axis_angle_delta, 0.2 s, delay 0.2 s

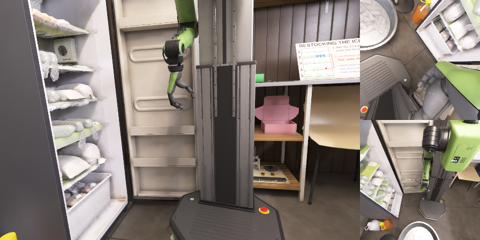R 41 -153 805, -39 53 -76, 17 -76 -62, 54, tips 15 12 124, 21 81 126, 4 82 126, -13 81 122. Base. Camera 840 102 882, -92 -33 -19, -33 94 -5

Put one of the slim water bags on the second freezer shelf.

position: 0.0 0.1 3.7; rotation: 0.95 0.27 -0.14 0.1; gripper: 5.5; thumb: 0.0 0.0 0.0; index: 0.0 0.0 0.0; middle: 0.0 0.0 0.0; ring: 0.0 0.0 0.0
base: 0.0 0.0 0.0
